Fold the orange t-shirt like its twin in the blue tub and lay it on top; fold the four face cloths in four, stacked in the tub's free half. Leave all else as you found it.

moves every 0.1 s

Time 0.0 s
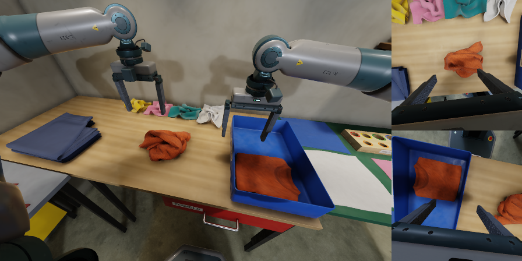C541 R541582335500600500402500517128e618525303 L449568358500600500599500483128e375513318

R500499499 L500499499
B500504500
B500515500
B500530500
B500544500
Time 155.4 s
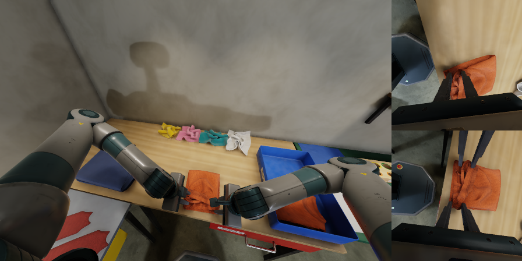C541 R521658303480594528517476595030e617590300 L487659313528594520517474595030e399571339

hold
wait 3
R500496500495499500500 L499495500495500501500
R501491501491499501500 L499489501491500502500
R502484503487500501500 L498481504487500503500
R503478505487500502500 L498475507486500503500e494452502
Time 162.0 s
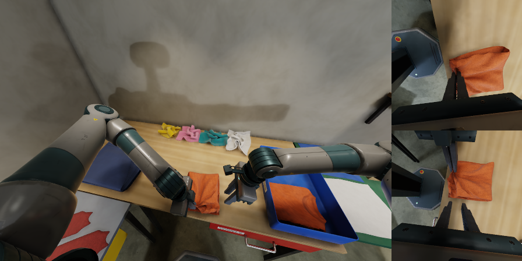C541 R530642306476597504517501599030e630570296 L494659304526596509517486598004e411569344

hold
hold
L500500502498500500500
L501500505496500501500
L501500508495500501500
L501499508495500501511
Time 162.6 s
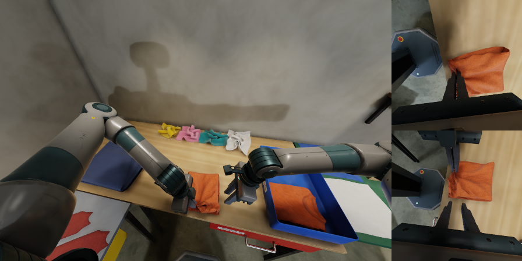C541 R530642306476597504517501599030e630570296 L495660306525597505517490598007e410567344

L501498505496500500500
L501498502497500500515
L500498499499500500500
L499497498
L499492498
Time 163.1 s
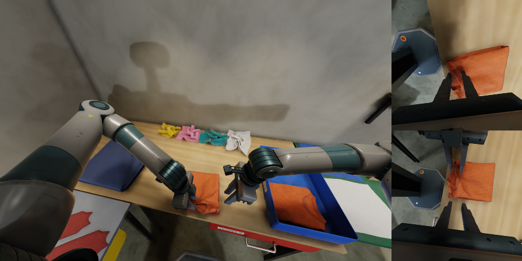C541 R530642306476597504517501599030e630570296 L495659307524597502517493598030e409565344

L498487498e499487501
L497481499e497481501
L495477500e495477500
L491475504499500500500e486474497
L486473509497500500500e478468494
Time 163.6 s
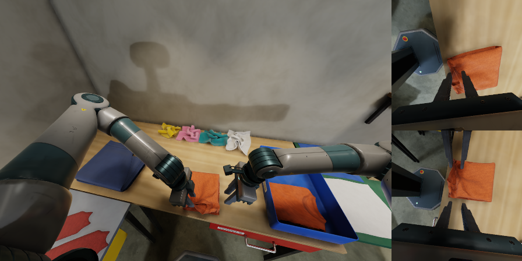C541 R530642306476597504517501599030e630570296 L493651308525597502517493598030e407558344

L480474516496500501500
L476474521496500501500
L477479521496500501500
L481483518496500500500
L488489511
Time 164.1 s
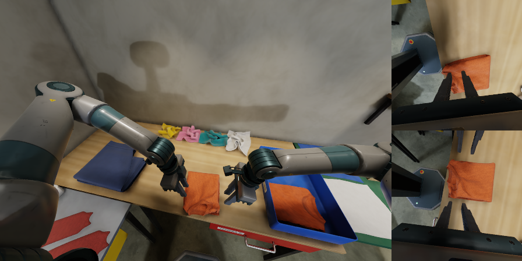C541 R530643306476597504517501599030e630571296 L485644315524597497517499599030e395546339

hold
hold
L500499500
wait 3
R499499499 L499499499
R499499500
R498499500 L498499500 B500498500
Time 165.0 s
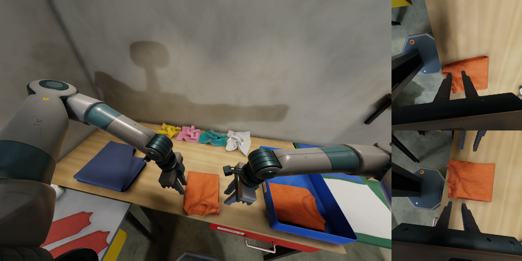C541 R530643306476597504517501599030e630571296 L484643316524597496517500599030e392545337

R497499501 L497500500 B499497500
R496499501 L496500501 B499496500
R496499501 L496499500 B499496500
R494499501 L494499501 B499495500
R493500502 L493499502 B498494500
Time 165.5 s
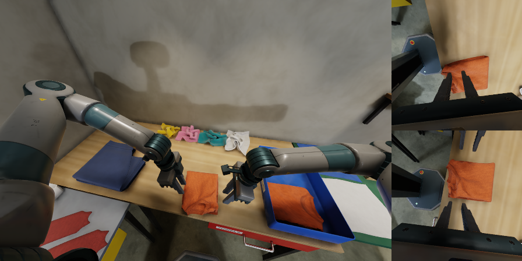C541 R528643307476597504517501599030e628571298 L482643317524597496517500598030e390545336

R492500502 L492500503 B498493500
R491499502 L491499503 B498492500
R490499503 L490499503e492495494 B498491500
R489499504e489499510 L489499504e491496493 B498491500
R488499504 L488499504e490497492 B498490500
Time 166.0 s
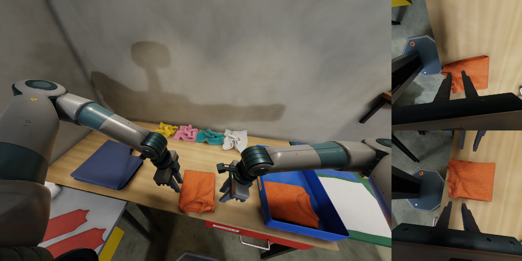C541 R525643308476597504517501599030e625571301 L479642319524597496517500599030e386543334

R487499505 L487499504e489497492 B497489500
R486499505 L486499505e486498491 B497488500
R486499505 L486499505 B497488500
R485499505 L485500505 B497487500
R484500506 L484500506 B497487500
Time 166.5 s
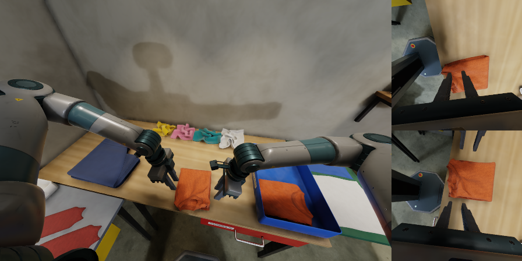C541 R519642311476597503517501599030e619570305 L473642321524597496517500599030e380542330

R483499506 L483499506 B497486500
R483499506 L483499506 B497486501
R482499507 L482499506500500501500 B496485501
R482499507 L482499507 B496484500
R481499507 L481499507 B496484500
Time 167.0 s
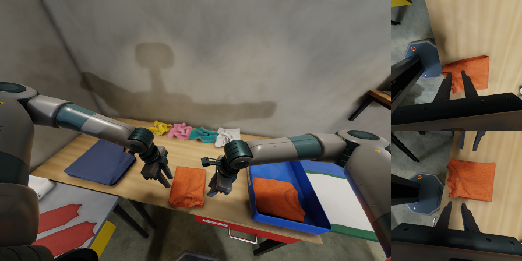C541 R512642313477597503517501599030e613571310 L466642324524597496517500598030e373542325

R481499507 L481499507e485497487 B496484500
R480500507 L480500508 B496483500
R479499508 L480499508 B496483500
R480499508 L480499508 B496483500
R480499508 L480499508 B496483500
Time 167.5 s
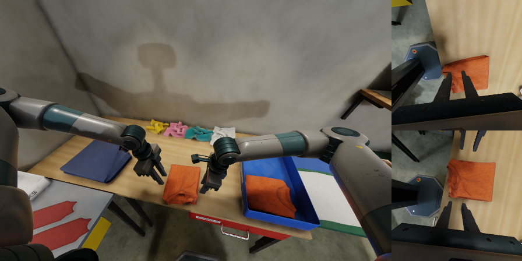C541 R504642317477597503517501599030e605572314 L458642328523597496517500598030e366541319

R479499508e479498510 L479499508 B496482500
R480499508 L479499508 B496482500
R479499508 L479499508 B495482500
R479499508 L479499508 B495482500
R478499508 L479499508 B496482500
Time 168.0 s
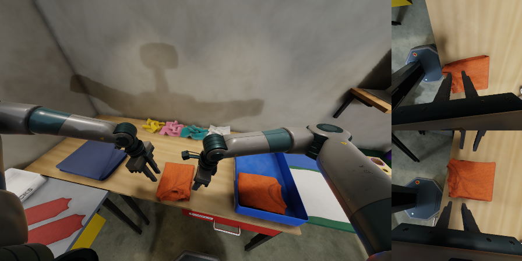C541 R496642321477597503517501599030e596572318 L450642331523597496517500598030e359542312

R479499508 L479499507e488499486 B496482500
R480500508 L480499508 B496482500
R480499508 L480499508 B496482500
R480499508 L480499507 B496483500
R479499508 L480499508 B496483500
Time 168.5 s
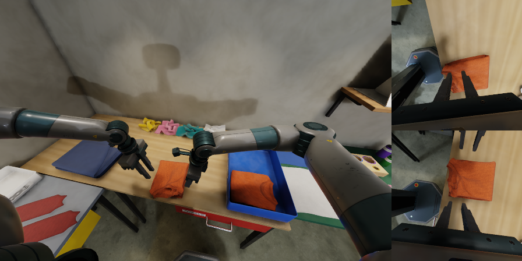C541 R487642324477597503517501599030e588572321 L441642335523597496517500598030e354543306

R479499508 L479499508 B496483500
R480499507 L480499508 B496484501
R482499507 L481499508 B496484500
R482499507 L482499507 B496484500
R482499507 L482499507 B496485500
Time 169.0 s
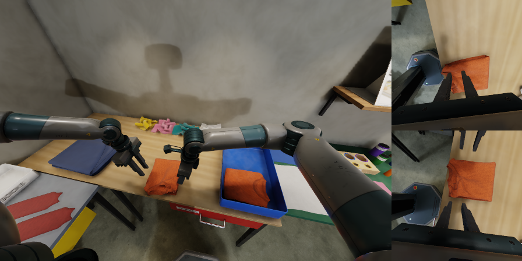C541 R480642328477597503517501599030e580572323 L434642338524597496517500598030e350544301

R483499506 L483498507 B497486500
R483499506 L483499506 B497486500
R484499506 L484499506 B497486500
R485499506 L485499506 B497487500
R486499505 L486499505e496498494 B497488500
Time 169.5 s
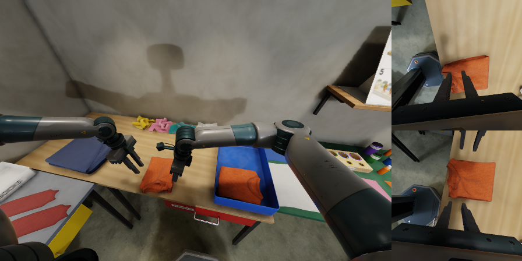C541 R473642331477597503517501599030e573573324 L427642341523597496517500598030e348545297

R486499505 L486499505 B497488500
R486499505 L486499504 B497489500
R488499504 L488499504 B497490500
R489499504 L489499504 B498490500
R490499503 L489499504 B498491500
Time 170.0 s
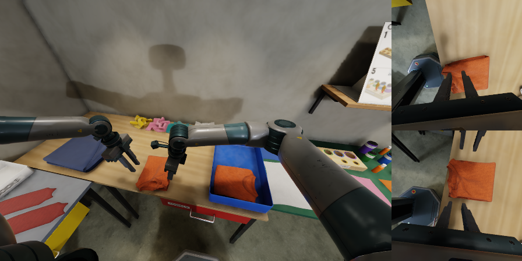C541 R467642333477597503517501599030e568573325 L421642344523597496517500598030e346545294

R491499504 L491499503 B498492501
R491499503 L492499503 B498493500
R492499502 L492499502 B499494500
R494499502 L494498502 B499495500
R495499502 L495499502 B499495500
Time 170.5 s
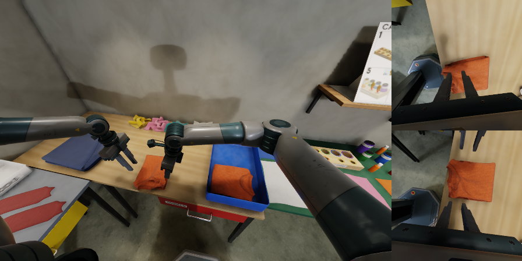C541 R464642335477597503517501599030e564573325 L418642345523597496517500598030e345546293

R496499501 L496499501 B499496500
R497498500 B499497500
L498498500
hold
hold
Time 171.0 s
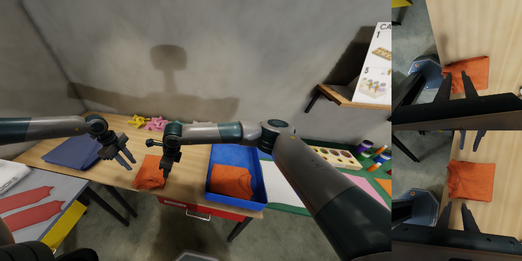C541 R462642336476597504517501599030e563573326 L416642346523597496517500598030e345546292

L500499499
hold
R501499499
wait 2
R495503497502500500506 L502503494502500500507
R490508494505500499512 L503508488505500499515e493513488
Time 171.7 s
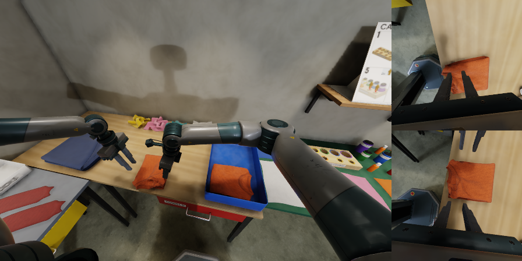C541 R461643335476597504517500599042e562573325 L416643345523597497517499598043e345546292

R481515490507500499500 L505515479506500499500e488520480
R475521487508500499506 L505521473507500498507e488521477
R474525487508500499500 L505525473508500498500e490517479
R479527490507500499500 L505526477507500498500e493513483
R487527494505501500500e483512496 L505527485505500499500e497512492
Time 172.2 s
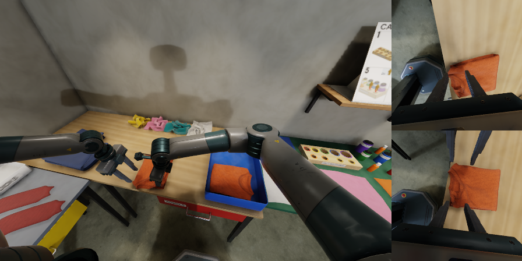C541 R453652332478597514517490598048e553576325 L418652337525597506517489598052e341553284

R494527496e490517495 L503527491e500512500
R499527498 L502527496
R501527498501500500500 L501527498
R501523499 L501523499
R501518499 L501518499
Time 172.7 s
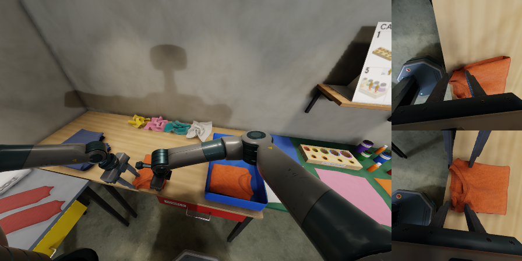C541 R452663331479596516518488598048e550583323 L418663335526596507517488598052e341557285

L501510499
hold
R501501499
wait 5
R502499499
hold
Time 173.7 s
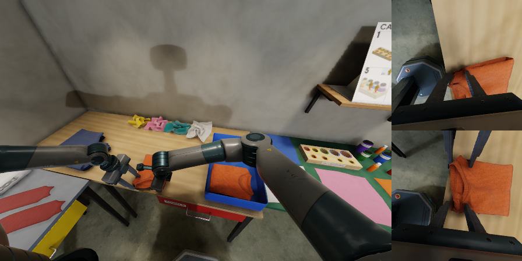C541 R452665331479596516518488598048e550585322 L418665336526596507517488598052e342558286

hold
hold
hold
R501499500500500500488 L502499500501500500487
R501499501500500500476 L502499502501500500474
R502500503 L502500504
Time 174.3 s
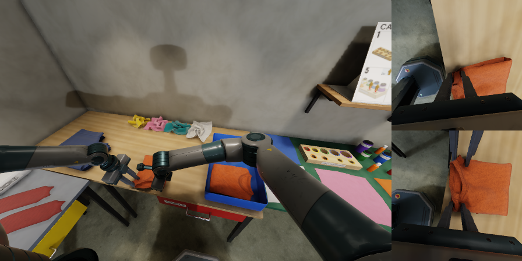C541 R452665332479596516518488598024e550585322 L419665336526596508517488598026e342558286

R502500505500500500490 L502500506500500500490
R502501507500500500490 L502500507500500500490
R502501507500500500493 L503500508500500500492
R502501506500500500493 L502500507500500500492
R502501504 L502501505
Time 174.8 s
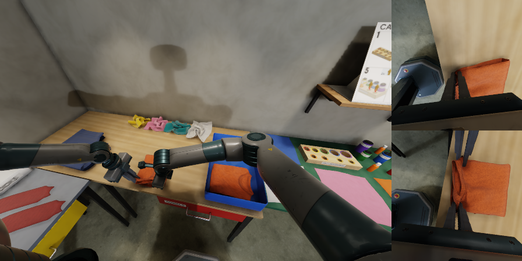C541 R452665334478596516517488598007e551585323 L419665339526596508517488598008e343558289

L501501503
L501500501
R501501501
hold
hold
hold
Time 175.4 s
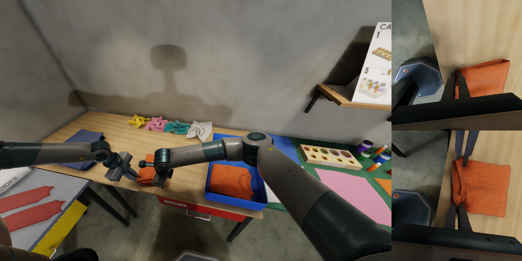C541 R453665335478596516517488598007e551585323 L419665340526596508517488598008e343558290

R501497500 L501496500
R502493501 L501492501
R502487502 L501486502
R502482503 L501482503500500500495
R502481502 L501481502
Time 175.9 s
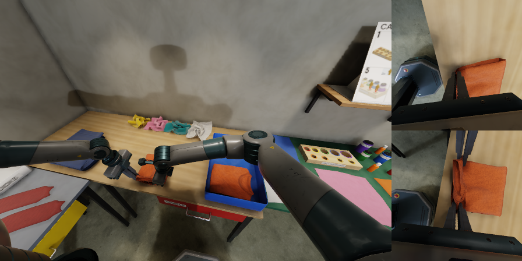C541 R453661336479596516518488598007e551583323 L419661341526596507517488598005e343557288

R502484501 L501484502
R502489500 L500489501
hold
R501497500
hold
L501499499
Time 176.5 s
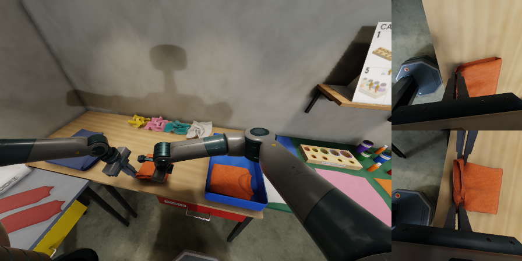C541 R453658336479596516517488598007e552580324 L419658341526596507517488598005e342556287

hold
R501497500 L501497500
R501493501 L501493501
R502486504 L502486504
R503478507 L502478507
R503471511 L503471511
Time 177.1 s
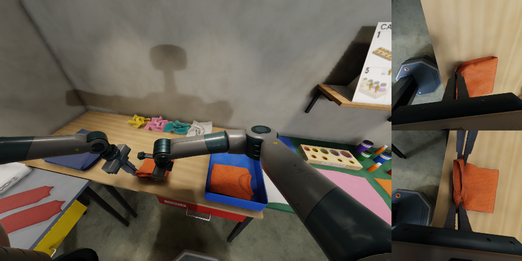C541 R454654338479596516517488598007e552578324 L420654343526596507517488598005e342556287

R504466514 L503465514
R504464516 L503463516
R504464516e501485503 L503464516e504488508
R504466517e503480503 L504466517
R504469518499500501500e503481503 L505469519499500501500
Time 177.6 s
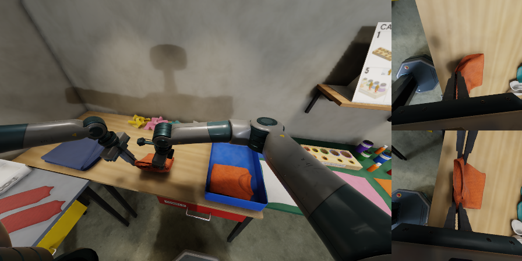C541 R455641345478596516517488598007e554571326 L421640350526596507517488598005e343552289

R505472521 L505472521
R505475523498500501500 L505475524498500501500
R505475525498500500500 L505476525
R505476526498500500500 L505476525498500500500
R505476524498500500500 L505475523498500500500
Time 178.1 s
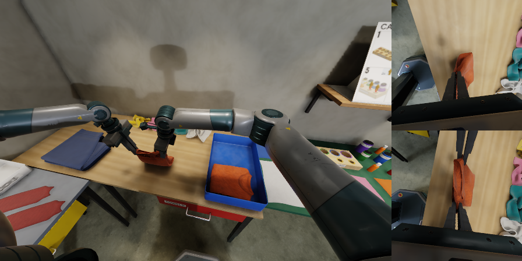C541 R457631354478597513518491598007e555564327 L422631359525597505517491598005e347548295

R505475520498500501500 L505475520498500500500
R504474516498500501500 L504473517498500501500
R503472513498500501500 L504472513498500501500
R503468510498500500500 L503468510498500501500
R502465508498500500500 L503465509498500500500
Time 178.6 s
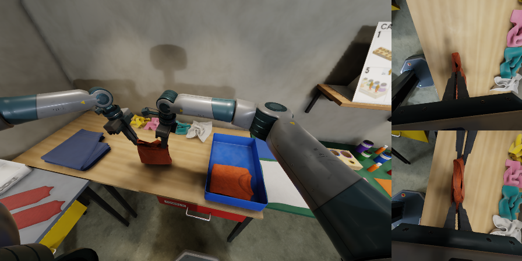C541 R458620361477597510517494598007e554558327 L423620366525597502517494598005e351544301

R502463507498500500500 L502463507497500500500e508485509
R502463507498500501500 L502463506
R502465506498500501500 L502464506497501501500
R502467505497500501500 L502467505
R502473503 L502473503497500501500
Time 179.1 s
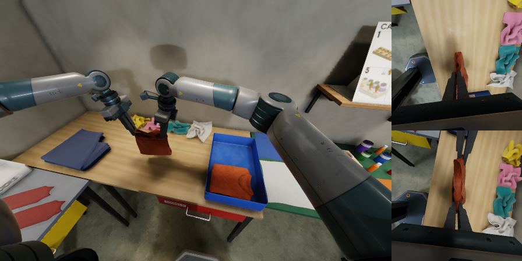C541 R458606364476597506517498598007e553550327 L424606369524597498518497598005e353539304

R501479501497500500500 L502479502
R501486500 L501486500498500501500
R501492499
hold
hold
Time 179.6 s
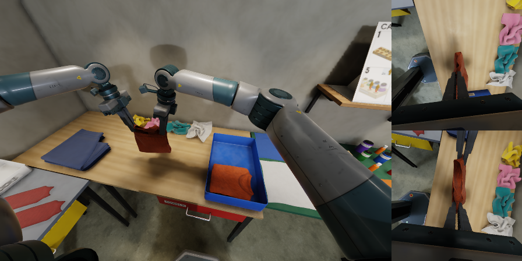C541 R458602364476597504517500598007e552547327 L424602369523597496518500598005e355536305

hold
hold
hold
hold
hold
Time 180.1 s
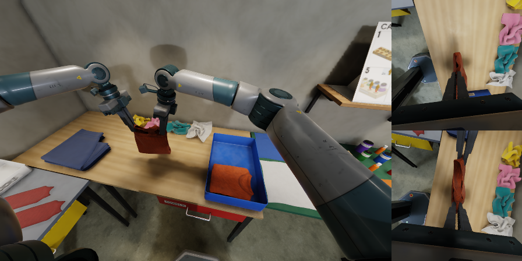C541 R458602364476597504517500598007e552547327 L424602369523597496518500598005e355536305

hold
hold
hold
hold
hold
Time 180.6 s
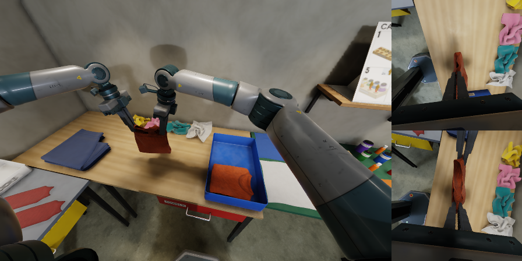C541 R458602364476597504517500598007e552547327 L424602369523597496518500598005e355536305

hold
hold
hold
hold
hold
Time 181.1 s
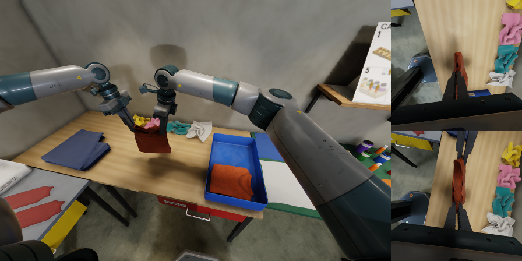C541 R458602364476597504517500598007e552547327 L424602369523597496518500598005e355536305

hold
R506496499500495500500 L506497496500494500500
R512494499500489500500 L511494493500489500500
R522490499500485501500 L521490487500485500500
R530487499500483501500 L530487482500483500500e503490501
R537485500500483500500 L538485477500483500500
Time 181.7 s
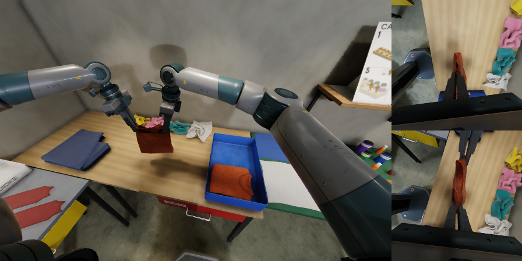C541 R464600364476597501504500600007e557547327 L429600366524597499504500600005e355535305

R541484500500483500500 L543484474500483500500
R542485500500483500500 L544485473499483499500
R540487499500483500500 L543486474500483499500
R537490498500483500500 L539490476500483499500
R533492497500484500500 L537492478500484500500e514485512
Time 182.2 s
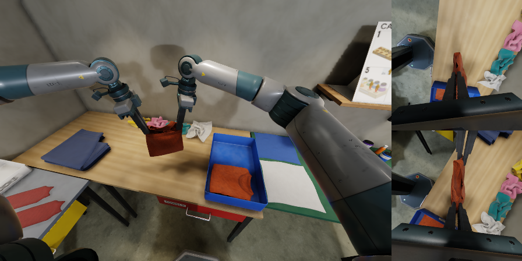C541 R479595365476597496481499598007e568546326 L445595357523597505481499598005e358530307

R530493497500485500500 L535493479500485499500e517484513
R529494497500485499500 L535494480499486500500
R528495497499485499500 L534495480500486499500
R528496497499486499500 L534495480500486500500
R527496497500486500500 L534496481500486499500
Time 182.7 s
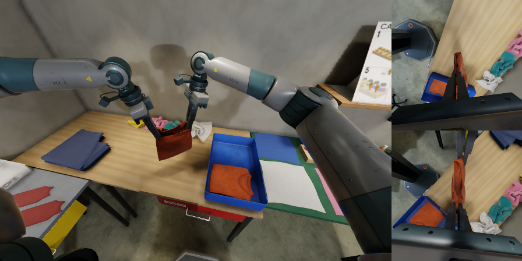C541 R490593364478597490461500592007e575546325 L458593349522597510461500592005e365524312

R526496496500486500500 L535496481500486500500
R526497495500485500500 L535497481500485500500e529482519
R526497495500485500500 L536497481500485500500e532480519
R526498495500486500500 L536498482500485500500e534479519
R526498495500486500500 L536499482500486499500e536481519
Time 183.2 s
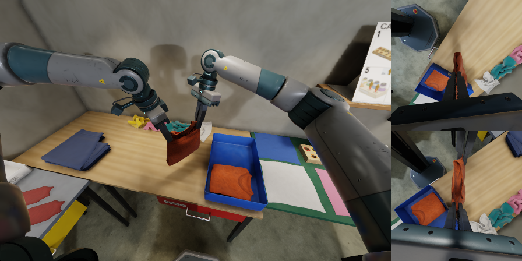C541 R500592363480597486443500582007e581546324 L472592342519597514443499582005e376516320

R526499494500486500500 L536499482500486500500
R526499494500485500500 L537499482500486499500
R525500494500485499500 L538499481500486500500
R525499494500485499500e512496496 L538499482500485500500
R524499494500486500500e514490495 L538499483500485500500
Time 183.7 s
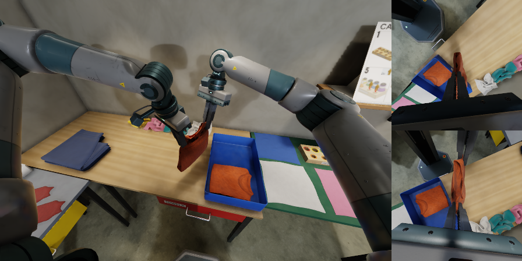C541 R510592361483597483428500569007e587547323 L486592336516597518428499570005e393508327

R524499494500486500500e514491495 L538499483500485499500
R524499495500486500500e513493495 L538499484500486499500
R523499495500485500500e510491496 L538499484500486500500
R522500495500485500500e511489495 L539500485500485500500
R523502494500485500500e512493495 L541502485500485500500
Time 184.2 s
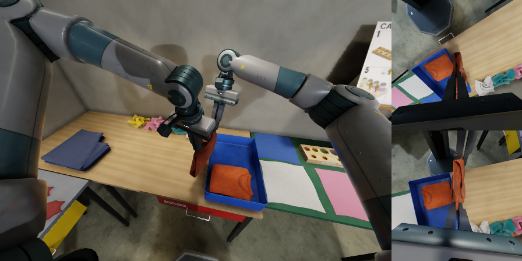C541 R519592359487597480416500554007e593542320 L501592330513597520416500554005e414501331

R523504494500485500500e511499496 L543505485500485500500
R523508493500484500500e510504497 L544508485500485499500
R521509494500484500500e509505497 L543509486500484499500
R519510494500484500500e508500497 L540510487500484499500
R515508495500485499500e505494497 L532508489501484500500
